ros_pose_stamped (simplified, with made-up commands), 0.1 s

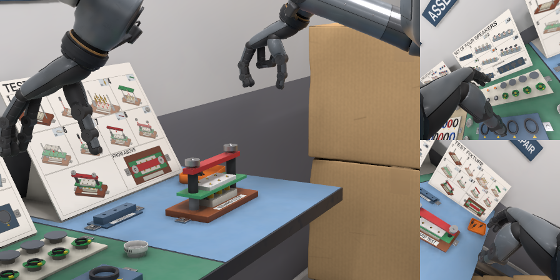R 382 -593 239, 2 1 -100, 93 -37 2, 60, tips 16 9 123, 27 85 125, 6 85 125, -13 40 67. L 605 -30 217, 0 0 -100, -100 1 0, 96, tips 17 13 122, 29 -106 123, 6 -107 125, -18 -107 121. Camera 181 862 419, 21 -96 -20, -98 -21 -3
right_pose: {position: {x: 0.3819, y: -0.5927, z: 0.2390}, orientation: {x: 0.828, y: 0.561, z: 0.010, w: 0.004}}
right_gripper: {position: 0.0596}
right_thumb: {thumb_x: 0.0164, thumb_y: 0.0087, thumb_z: 0.1235}
right_index: {index_x: 0.0270, index_y: 0.0848, index_z: 0.1247}
right_middle: {middle_x: 0.0056, middle_y: 0.0848, middle_z: 0.1247}
right_ring: {ring_x: -0.0131, ring_y: 0.0404, ring_z: 0.0668}
left_pose: {position: {x: 0.6048, y: -0.0302, z: 0.2166}, orientation: {x: 0.704, y: -0.710, z: -0.001, w: 0.001}}
left_gripper: {position: 0.0960}
left_thumb: {thumb_x: 0.0169, thumb_y: 0.0126, thumb_z: 0.1220}
left_index: {index_x: 0.0291, index_y: -0.1060, index_z: 0.1235}
left_middle: {middle_x: 0.0056, middle_y: -0.1069, middle_z: 0.1246}
left_ring: {ring_x: -0.0180, ring_y: -0.1070, ring_z: 0.1210}

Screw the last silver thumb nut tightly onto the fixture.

right_pose: {position: {x: 0.3744, y: -0.6011, z: 0.2448}, orientation: {x: 0.828, y: 0.561, z: 0.005, w: 0.002}}
right_gripper: {position: 0.0598}
right_thumb: {thumb_x: 0.0165, thumb_y: 0.0086, thumb_z: 0.1235}
right_index: {index_x: 0.0269, index_y: 0.0843, index_z: 0.1247}
right_middle: {middle_x: 0.0056, middle_y: 0.0845, middle_z: 0.1247}
right_ring: {ring_x: -0.0131, ring_y: 0.0404, ring_z: 0.0669}
left_pose: {position: {x: 0.6053, y: -0.0299, z: 0.2164}, orientation: {x: 0.704, y: -0.710, z: -0.001, w: 0.001}}
